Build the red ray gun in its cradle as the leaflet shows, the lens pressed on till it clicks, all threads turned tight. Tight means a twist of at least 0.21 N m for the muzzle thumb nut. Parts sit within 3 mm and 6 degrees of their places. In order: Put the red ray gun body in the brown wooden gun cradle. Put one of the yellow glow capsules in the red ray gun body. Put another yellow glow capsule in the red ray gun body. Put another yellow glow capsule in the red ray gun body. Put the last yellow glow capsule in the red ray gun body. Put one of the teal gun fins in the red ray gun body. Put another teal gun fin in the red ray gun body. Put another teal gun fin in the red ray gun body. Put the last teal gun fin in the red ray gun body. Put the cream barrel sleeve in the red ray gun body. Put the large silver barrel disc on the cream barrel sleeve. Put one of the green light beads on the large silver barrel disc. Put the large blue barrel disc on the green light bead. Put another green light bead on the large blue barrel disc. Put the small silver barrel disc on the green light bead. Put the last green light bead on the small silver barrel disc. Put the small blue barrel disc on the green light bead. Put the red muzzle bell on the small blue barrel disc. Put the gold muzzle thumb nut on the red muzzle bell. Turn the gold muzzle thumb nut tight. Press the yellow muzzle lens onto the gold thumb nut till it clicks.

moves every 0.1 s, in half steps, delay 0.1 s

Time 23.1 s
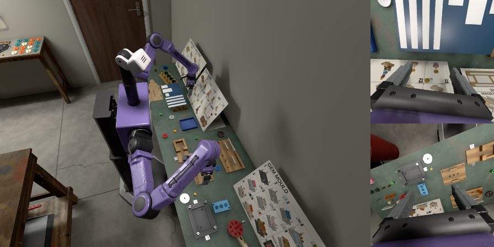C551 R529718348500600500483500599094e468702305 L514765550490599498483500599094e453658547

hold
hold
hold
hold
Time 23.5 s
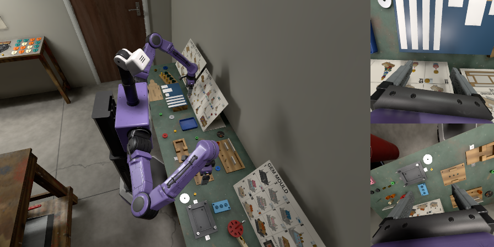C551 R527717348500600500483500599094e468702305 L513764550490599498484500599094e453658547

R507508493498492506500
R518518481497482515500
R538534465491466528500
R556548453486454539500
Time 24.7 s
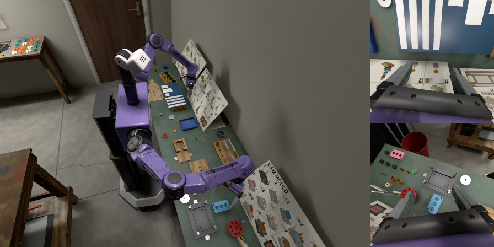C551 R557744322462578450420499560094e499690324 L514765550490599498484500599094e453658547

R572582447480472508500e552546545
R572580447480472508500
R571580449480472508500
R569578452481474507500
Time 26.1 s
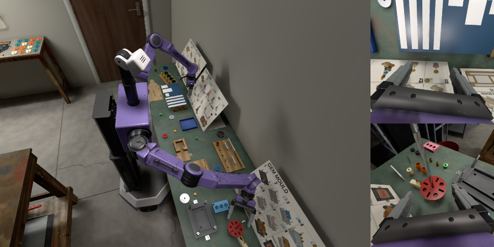C551 R578769306472562426407500535094e514708342 L514765550490599498484500599094e453658547

R495510487
R490520476
R487526469
R486528467
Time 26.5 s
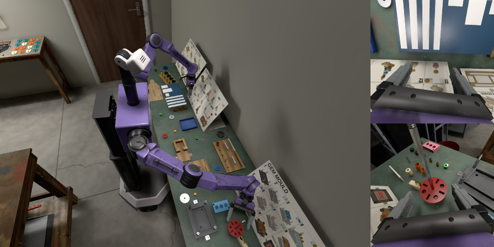C551 R577772302472562426407500536094e513709340 L514765550490599498484500599094e453658547

R487524472
R490516479
R495510487
hold
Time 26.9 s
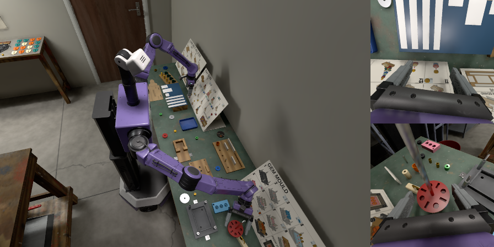C551 R575775298472562426407500536094e512710339 L514765550490599498484500599094e453658547

hold
hold
R500500500500500500460
R500500500500500500460
R500500500500500500460
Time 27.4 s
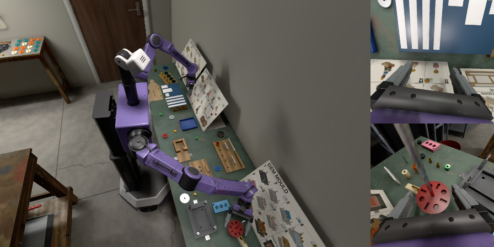C551 R575776298472562426407500536094e512711339 L514765550490599498484500599094e453658547

R500500500500500500490
R500500500500500500490
R500500500500500500490
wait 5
R500484500
R498468503e490486483
R488450521
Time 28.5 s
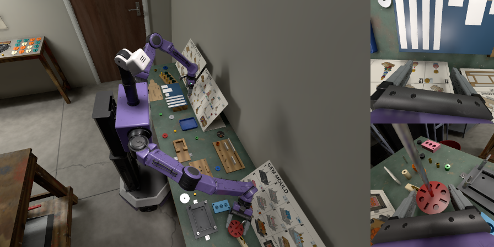C551 R575775298472562426406500535079e512710339 L514765550490599498484500599094e453658547

R473444544500502500500
R455446574500504500500
R443454595500506500500
R438468606499508502500
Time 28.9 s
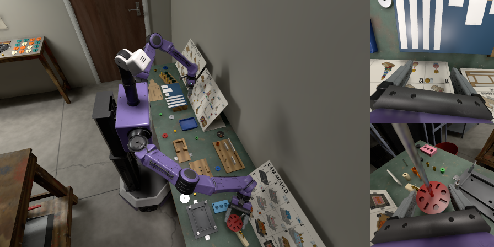C551 R570765307472562427407500536079e507701331 L514765550490599498484500599094e453658547

R436476609499508502500e496462499
R435484611499510502500e500460510
R434490612
R434494612499508502500
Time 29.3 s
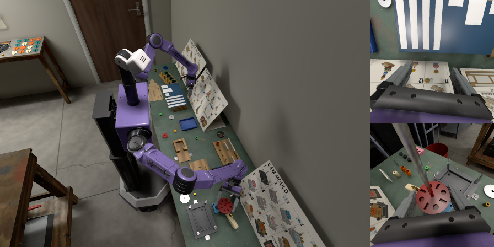C551 R560762325469562428408501540079e506696331 L514765550490599498484500599094e453658547

R432496611499508502500
R434496612500510500500
R434496612500508500500
R433496614499508502500
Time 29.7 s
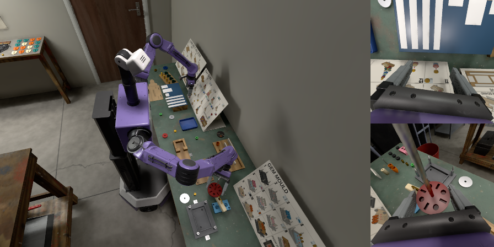C551 R548761345466562429410501543079e509687337 L514765550490599498484500599094e453658547

R431496613499508502500
R434494612500508500500e518472566
R434496612500508500500e516478566
R434496612502508501500e517482572
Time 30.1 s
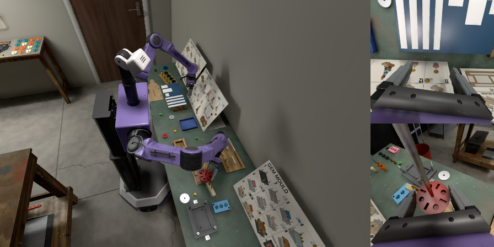C551 R536760366463562430412501547079e513680349 L514765550490599498484500599094e453658547

R431496613501508503500e515484578
R433496614500508500500e511486580
R433498614500508500500e509490583
R434498612500506500500e507494587
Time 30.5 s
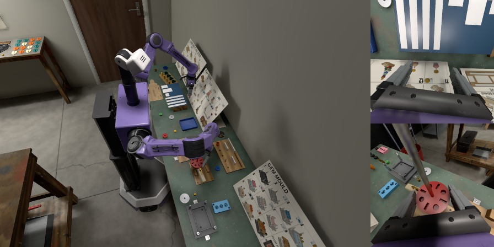C551 R524760387460562432414500551079e515677363 L514765550490599498484500599094e453658547

R434498612500506500500e504498587
R432506611500508500500e501506588
R433512609500508500500e498514588
R439518601500508500500e497520583
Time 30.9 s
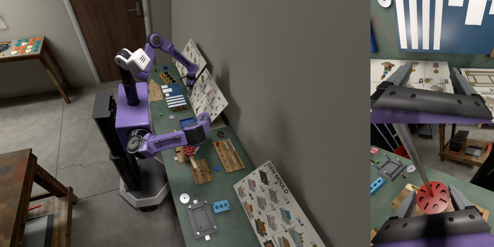C551 R512760407458562434416501554079e516676379 L514765550490599498484500599094e453658547

R447520590502506501500e497524573
R458518573e496522560
R465516559502504501500
R476512539500504500500
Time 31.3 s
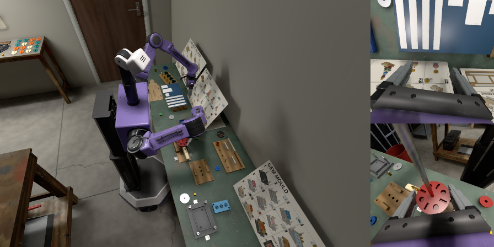C551 R502764424455562435418500557079e516680392 L514765550490599498484500599094e453658547

R482508527
hold
hold
R499498502
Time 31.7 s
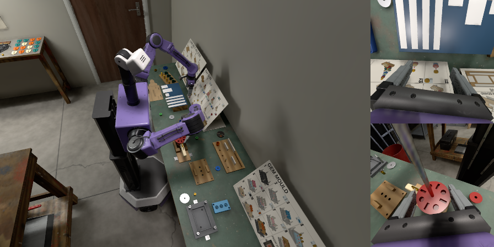C551 R499765430454562436419500559079e515682398 L514765550490599498484500599094e453658547

hold
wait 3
R500500500
R500502500
R500506500
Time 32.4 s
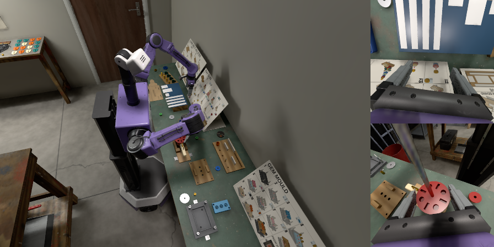C551 R499765430454562436419500559079e515682398 L514765550490599498484500599094e453658547

R498508499
R498510499
R500510500
R500512500
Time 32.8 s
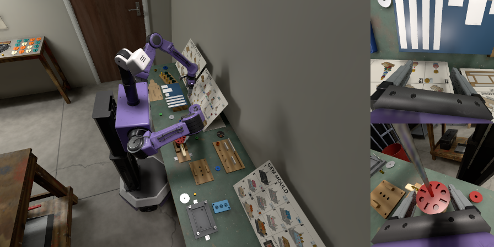C551 R499767430454562436419500558079e515684398 L514765550490599498484500599094e453658547

R500512500
R500512500
R500510500
R500510500
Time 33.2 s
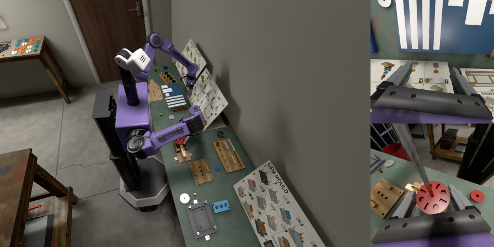C551 R499770430454562436419500559079e516685399 L514765550490599498484500599094e453658547

R500512500
R500512500e504516501
R498510499
R498508499
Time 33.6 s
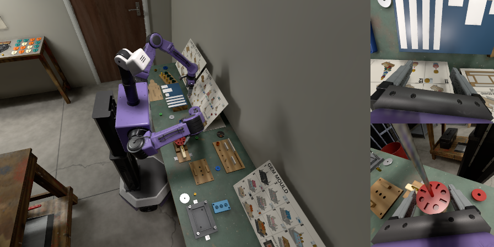C551 R499772430454562436419500559079e516687399 L514765550490599498484500599094e453658547

R500506500
R500504500
hold
hold
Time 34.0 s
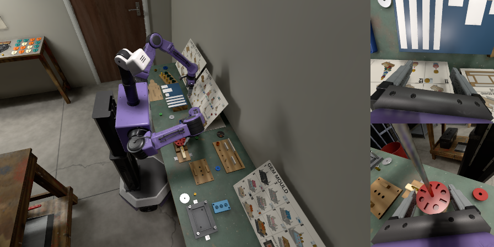C551 R499774430454561436419500559079e516689399 L514765550490599498484500599094e453658547

hold
R500498500500500500500
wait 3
R500500500500500500515
hold
hold
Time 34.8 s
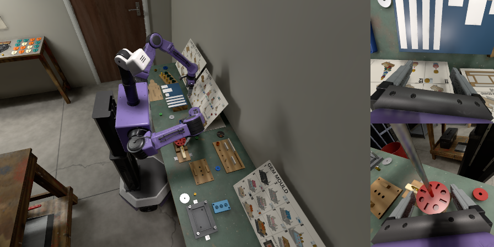C551 R499774430454562436419500559094e516689399 L514765550490599498484500599094e453658547

hold
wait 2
R504494505 L489500512499496504460
R510486517 L478502529499492509460
R520472531 L460506552496486517460
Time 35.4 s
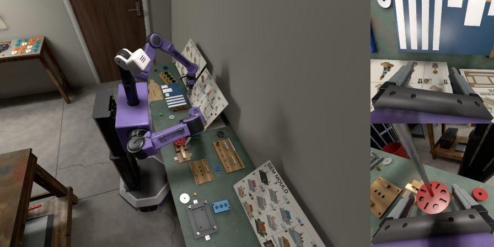C551 R500773431454562436419500559094e516688400 L512765552488599498481500598058e453658547

R532460538 L444510573494480523466
R553454521503500499500 L432512589492474526500e494528527
R574454497505500496500 L427512593491472528500e494534530
R593458469506500494500 L428510592491472528500e499538531
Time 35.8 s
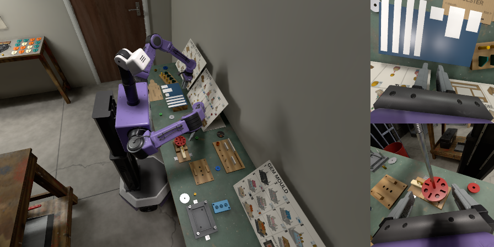C551 R507766436454562437419500558094e514686403 L502766565476597492469500595024e452661550

R605458452507500493500 L430508590489474527500
R605460441509500494500e514484444 L430508590489474527500
R596462432509500494500e514486437 L428510592487474527500
R576468416508500496500e512484421 L428510592487474527500
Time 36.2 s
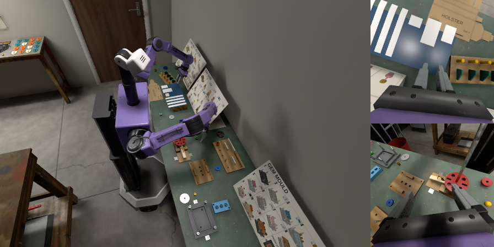C551 R525758427456567440419500559094e516682395 L489768582462590479453501588024e452669556

R556472400506500494500e505474407 L432510589485474526500
R537474385507500493500e500472389 L441518576487478520500
R527476378507500493500e491474381 L452526560489482517500
R522478375507500493500e484482378 L471534536
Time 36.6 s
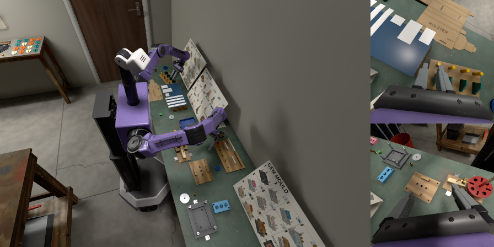C551 R536753408459572444419500559094e517678378 L478771598454581464439501579024e456683561

R520480374508498496500e475488379 L487534515499496504500
R519480373508498496500e467494384 L499524502
R519480373508500496500e461500387
R519478373507500493500e455504392 L501502498500500500500
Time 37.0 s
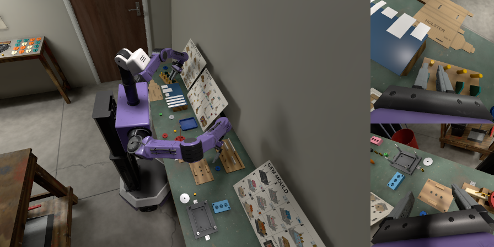C551 R539749385462577448419500559094e513675355 L475776601452579461437500577024e459693562

R520478374507500493500e450510399
R522478375506500494500e447516406
R520480381506500494500e450520420
R516484402505500496500e458520438
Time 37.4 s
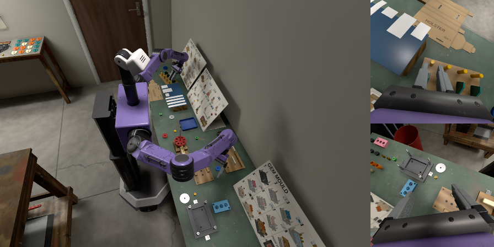C551 R543745361465581453419500559094e503677336 L475776601452578461437500577024e459693562

R511488430
R506494463
hold
hold
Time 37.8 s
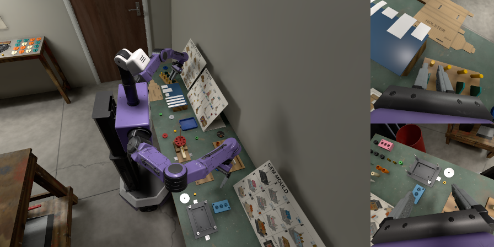C551 R545743349466582454419500559094e497680327 L475776601452579461437500577024e459693562

hold
R498500499501500498500
hold
L500500500
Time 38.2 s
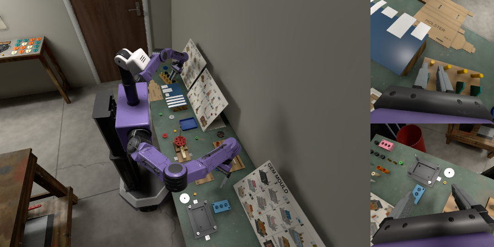C551 R545743349467583454419500559094e497680327 L475776601452579461437500577024e459693562

L498502499
L494510494
L488520489
L482526483
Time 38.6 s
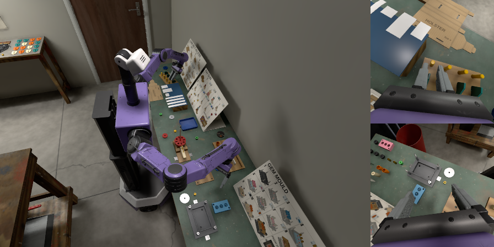C551 R545743350467583455419500559094e496680326 L474777601452578461437500577024e459693562

L482528483501500498500
L485522487
L488516492
hold
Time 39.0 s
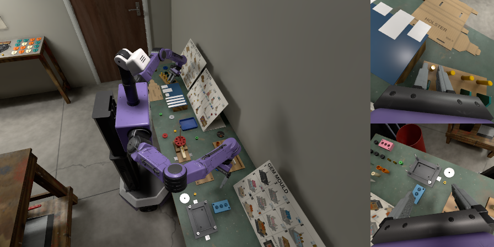C551 R545743349467583455419500559094e496680326 L471782598453579461437500577024e457692563

hold
hold
L500500500500500500476
hold
hold
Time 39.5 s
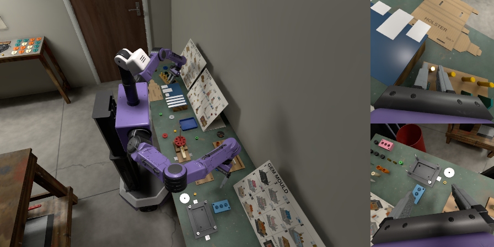C551 R545743349467583455419500559094e497680326 L471783598452579461437500577021e456691563

hold
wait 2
L500492500
L500482500
L500464500
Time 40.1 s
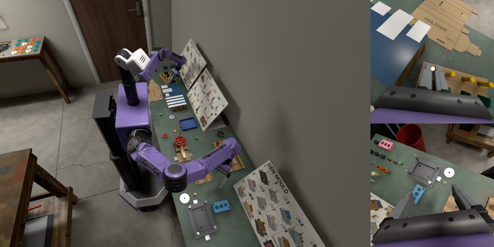C551 R545743350467583455419500559094e496680326 L471782598452579461437500577010e456691563

L499450494
L493434478
L486424457499498502500
L487424431499496502500
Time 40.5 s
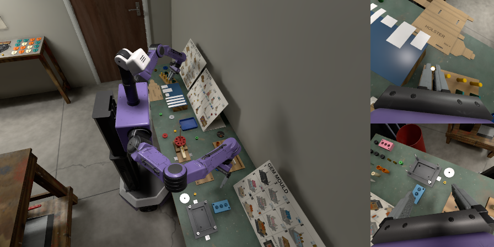C551 R545743350467583454419500559094e497680326 L470772596453579462437500578010e454684562

L491434410499496502500e462412467
L508456392499496502500e475426466
L522476382497496501500e489442466
L532490377497496501500e504454466
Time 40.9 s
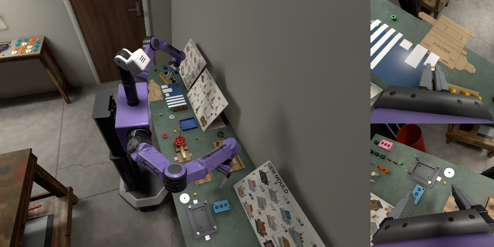C551 R545743349467583455419500559094e497680326 L470762579453579461435499576010e447668557

L536494375497496501500e508460467
L537494373499496502500e510466468
L538494372500496500500
L537494370498496499500
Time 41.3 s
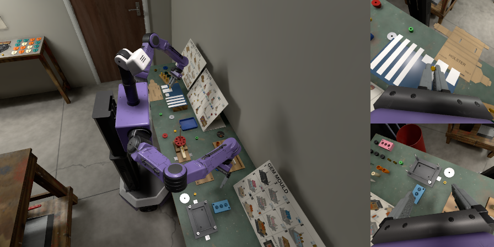C551 R545743350467583454419500559094e497680326 L476760556454579460434499575010e448659550

L538494372498496499500
L537494373497496501500e521482473
L537494373497496501500e522486474
L537494373498494499500e525488474
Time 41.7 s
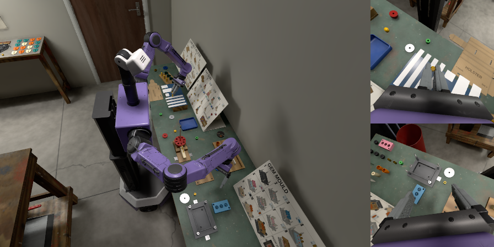C551 R545743349467583455419500559094e496680326 L483759532454579459432499574010e451654544

L536496372e532488471
L537494370498496499500e537492467
L537494370498496499500e541494465
L538494372e543498461
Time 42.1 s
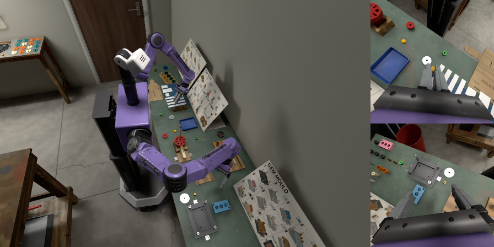C551 R545743349467583455419500559094e497680326 L490758506456579458430499572010e459652536

L537496373498494499500
L536498372
L532500370497494501500
L528506369
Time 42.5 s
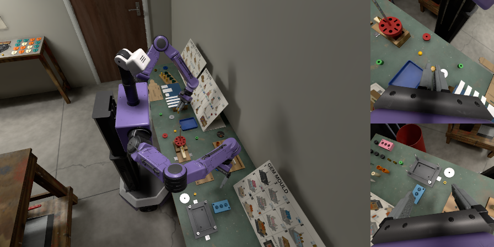C551 R545743349467583454419500559094e496680326 L496758483457579457429499570010e468652527

L525510370497496501500
L521516369498496499500
L520518371498494499500
L517516379
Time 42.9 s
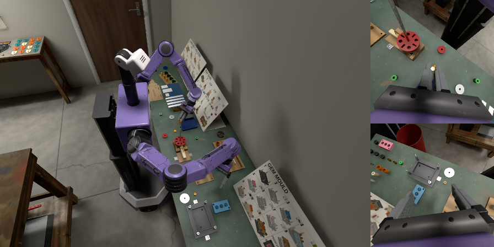C551 R545743349467583455419500559094e496680326 L500760459457579456427499569010e477654515

L515514392
L512512411497496498500
L508510431
L506506451
